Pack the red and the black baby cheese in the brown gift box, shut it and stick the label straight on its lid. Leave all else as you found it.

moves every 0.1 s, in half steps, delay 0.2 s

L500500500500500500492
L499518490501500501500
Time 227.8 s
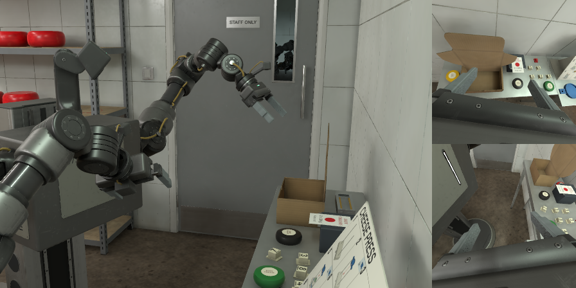C514 R456586478526562574596472490110e408574381 L546560572566568467454501411110e472528648

L498544477501500504500
L498576460504502507500
L498598449504502510500
L497610442504502510500
L493612440504502510500
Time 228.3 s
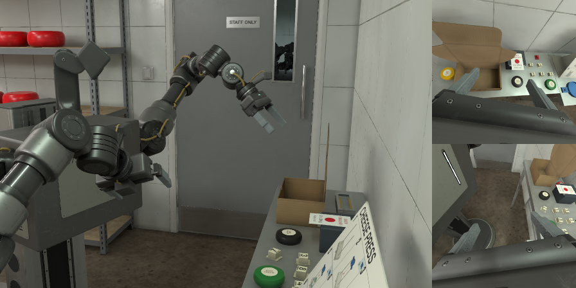C514 R456586478526562574596472490110e408574381 L545573566563571468454501411102e478527644

L493612440504502510500
L494612442504502510500
L496612443504504510500
L496612440504504510500
L494610442504502510500
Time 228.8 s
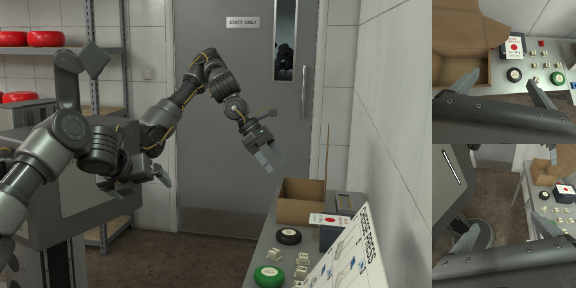C514 R456586478526562574596472490110e408574381 L544600551556577470452501412102e496523628

L494610442504502510500
L497598448504502510500
L498582458503502509500
L498552472501502504500
L497524489
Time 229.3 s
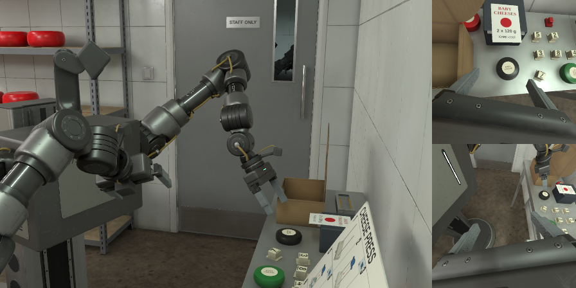C514 R456586478526562574596472490110e408574381 L543625538549583473451500413102e514526604

hold
L500498500
hold
hold
L501504499
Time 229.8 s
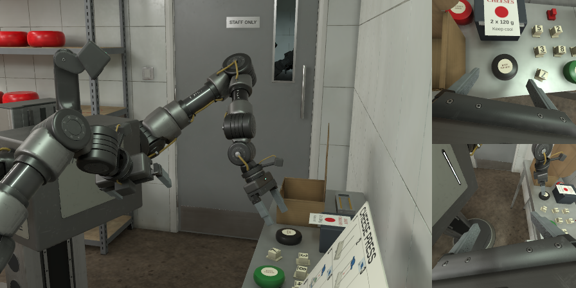C514 R456586478526562574596472490110e408574381 L543628537548583472450500413102e516528601

L510516493
L521534488
L531548484
L534554481
L527546485
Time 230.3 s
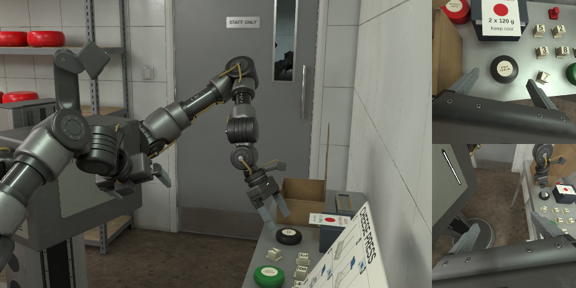C514 R456586478526562574596472490110e408574381 L546634535548583472450500413102e520532598

L519534490
L509516495
L503506497
hold
L500500500500500500464
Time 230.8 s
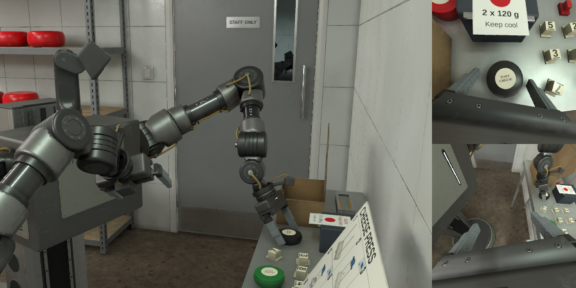C514 R456586478526562574596472490110e408574381 L551641532548583472450500413102e524538595

hold
hold
hold
hold
hold
hold
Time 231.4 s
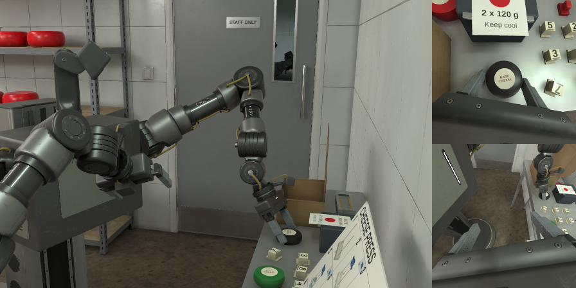C514 R456586478526562574596472490110e408574381 L551641532548583472450500413075e524538595

hold
L486476508
L476450518500502500500
L475424529500512500500
L486416541500522500500
L506418547500532500500
L522430549500536500500
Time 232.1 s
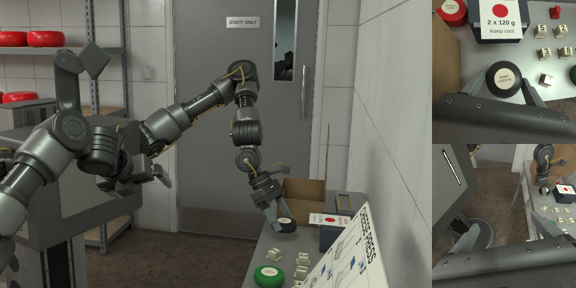C514 R456586478526562574596472490110e408574381 L547629537546583469444500417075e516532608

L530438546500540500500
L530442543500540500500
L526446539500540500500
L525456540500540500500e475542552
L523468542501540499500
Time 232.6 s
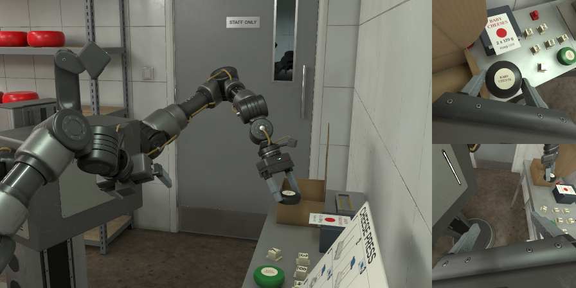C514 R456586478526562574596472490110e408574381 L553614548533583456420500440075e504541634

L523476542500540500500
L520484539500540500500
L519492537500540500500
L518500536501540499500
L519508537501540499500
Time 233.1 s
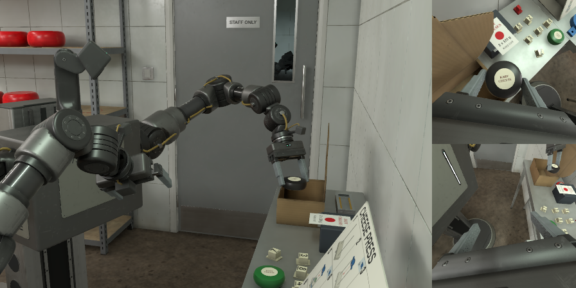C514 R456586478526562574596472490110e408574381 L558608558516583447405500470075e502547640

L518514539500540500500
L516518537500540500500
L515520536500540500500
L515520536500540500500
L513518534500536500500
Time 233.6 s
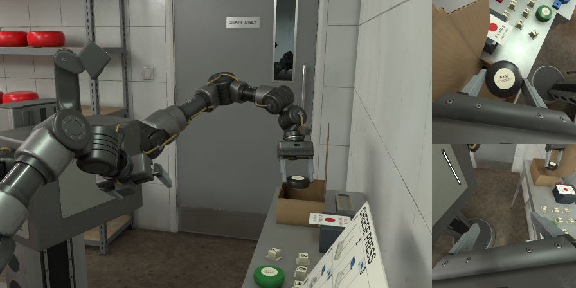C514 R456586478526562574596472490110e408574381 L562612567498583445400500504075e505543635

L512516530501532499500
L508510520501520499500
hold
hold
hold
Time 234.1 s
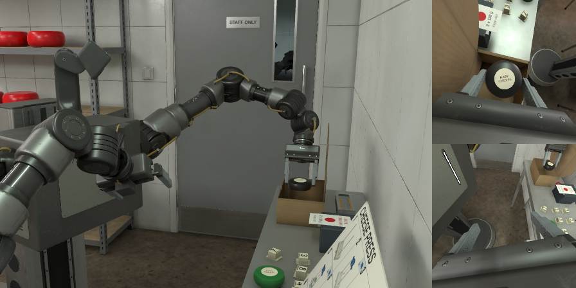C514 R456586478526562574596472490110e408574381 L565615573486583447403500525075e509540627

hold
L503526497
L506556497
L507580499
L507586499
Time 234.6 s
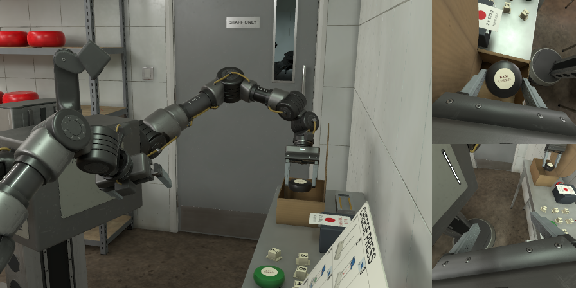C514 R456586478526562574596472490110e408574381 L565620573486584447403500525075e511542627

L504582499
L501572499
L501552499
L501536501499500499514
L501516501
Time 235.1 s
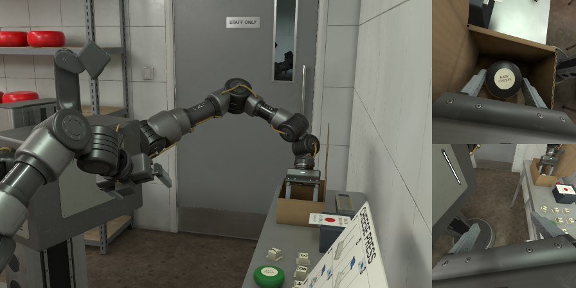C514 R456586478526562574596472490110e408574381 L567639572486584447403500525075e516551626

L499504501500500500500
hold
hold
hold
R513504493493508507480 L500470500e493494507
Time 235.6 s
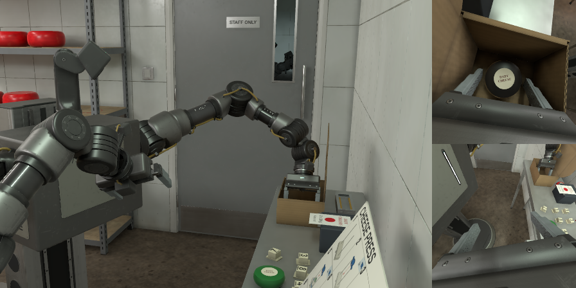C514 R456586478526562574596472490110e408574381 L567641572486583447403500525089e516552626

R524506488486516514500 L497436500e483476511
R533508482481524518500 L497400500
R534510481480524519500e524438522 L493388501499500499460
R534510478480526519500e518428524 L477382505494500497460
R534510478480524519500e514422526 L462392509486500494460
